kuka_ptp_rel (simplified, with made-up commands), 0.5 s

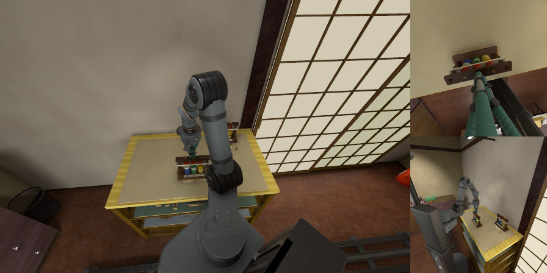R joints 46 -34 17 128 -11 41 -17, 446 -172 204, 0 0 -100, -9 -100 0, 2. Torso joints 828. Base. Camera 2 116 865, 54 -46 -70, -65 -76 0

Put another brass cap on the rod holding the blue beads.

PTP_REL {A1 5.16, A2 3.64, A3 -0.80, A4 -6.27, A5 -2.26, A6 8.21, A7 -11.21}
GRIP(32.1)
SET_torso({t1 0.8})
